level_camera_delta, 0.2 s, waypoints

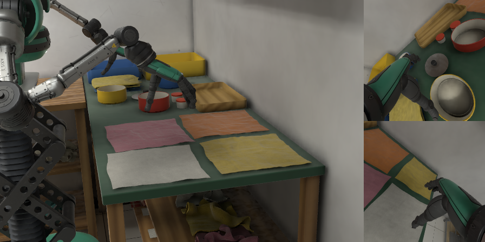R -48 363 1254, 0 100 0, 98 0 21, 96, tips 15 -12 123, 21 106 124, 4 106 125, -13 107 122, -28 104 102. L -266 427 1969, 1 100 0, -98 1 -21, 96, tips 15 31 110, 21 -124 111, 4 -127 111, -12 -126 109, -30 -121 88. Base. Camera 533, -1 31 95, 100 4 0

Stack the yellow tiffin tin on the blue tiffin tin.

R500500500 L462516463500517500500t500499501i500500500m500502501r500500500l500499500 B500500500
